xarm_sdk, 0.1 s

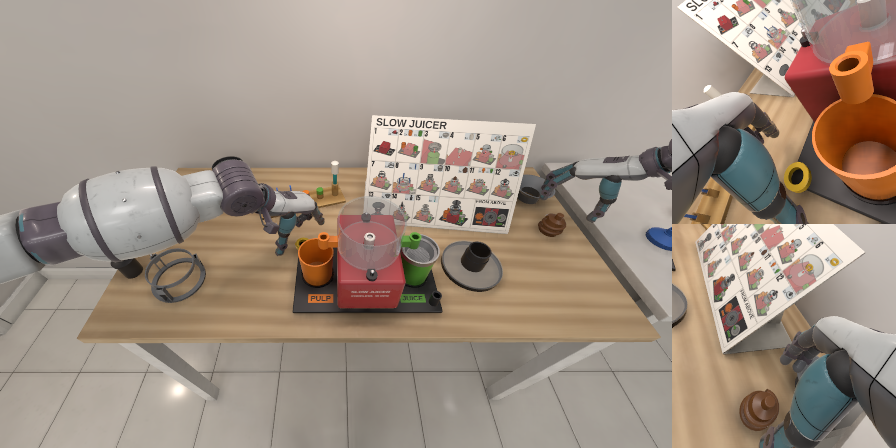R 760 -627 106, 0 2 -100, 77 64 1, 95, tips 21 0 153, 34 115 155, 9 116 155. L 694 92 58, 1 -1 -100, -71 71 -1, 85, tips 22 13 152, 22 -129 153, 9 -54 93. Base. Head 0 48. Camera 203 0 643, 67 0 -74, 0 -100 0
right.set_servo_cartesian([760.0, -626.8, 105.8, 179.6, -0.8, 130.0])
right.set_gripper_position(680)
right.move_thumb(21.1, 0.1, 153.3)
right.move_index(34.2, 115.5, 154.8)
right.move_middle(8.9, 115.9, 154.7)
left.set_servo_cartesian([693.6, 92.0, 57.8, -179.3, 0.3, -135.0])
left.set_gripper_position(605)
left.move_thumb(21.8, 13.2, 152.1)
left.move_index(22.0, -129.4, 152.9)
left.move_middle(8.7, -54.3, 92.6)
base.move(0.0, 0.0, 0.0)
head.move(0.0, 48.0)

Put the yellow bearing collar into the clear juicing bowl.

right.set_gripper_position(681)
right.move_thumb(20.9, 0.2, 153.3)
right.move_index(34.2, 115.1, 154.8)
right.move_middle(8.9, 116.3, 154.7)
left.set_servo_cartesian([693.6, 91.5, 57.3, -179.3, 0.3, -135.0])
left.set_gripper_position(589)
left.move_thumb(21.7, 10.9, 152.5)
left.move_index(21.9, -126.8, 153.4)
left.move_middle(8.7, -54.8, 92.9)
base.move(0.1, 0.0, 0.0)
head.move(0.0, 47.9)
